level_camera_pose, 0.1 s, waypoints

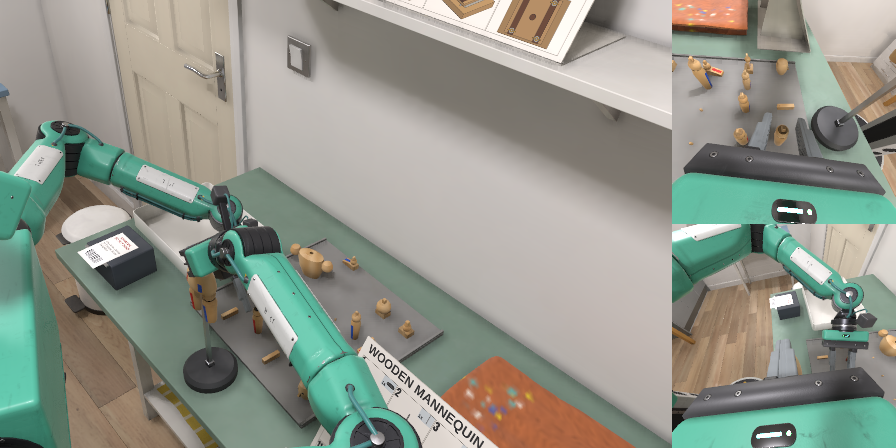R -215 704 852, -57 54 62, 74 0 68, 0. L -119 921 951, 39 57 -72, -88 0 -47, 36. Base. Camera 1795, 3 60 80, 100 -5 0
R446676463443554562574500568000 L470730488539557428412500453036 B500500500

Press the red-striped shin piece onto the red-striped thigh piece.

R446676463444554562574499568001 L470730488539558428412500452036 B500499500
